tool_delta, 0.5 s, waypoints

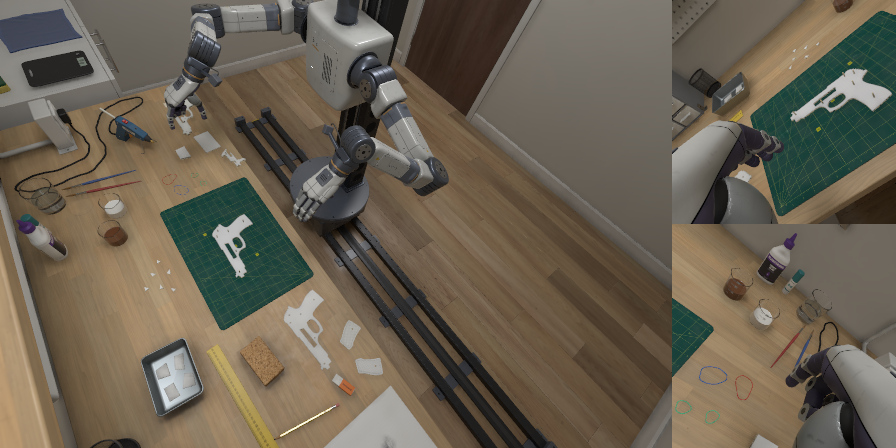R -378 737 809, 0 100 0, -82 0 -58, 59, tips 15 -4 124, 15 96 125, 6 44 75, -10 40 66, -21 39 60. L 27 759 544, 0 100 0, 82 0 58, 96, tips 15 12 123, 21 -106 124, 4 -106 125, -13 -107 122, -28 -104 102. Base. Camera 948, 10 84 53, 99 -12 0

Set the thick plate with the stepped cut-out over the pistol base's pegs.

R396484535500500500468t501523482i502476483m500499500r500500500l500500499 L501500499500500500500
